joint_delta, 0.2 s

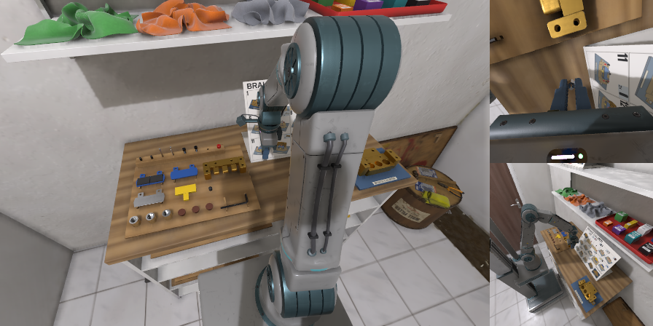R joints 11 15 1 117 0 48 -88, 473 -75 81, 0 1 -100, 98 -22 0, 11. Torso joints 462. Base. Head -15 49. Camera -1 129 611, 64 -17 -75, -26 -96 0

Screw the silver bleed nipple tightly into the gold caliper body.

R566498488503498500374489 B500500500 E501500
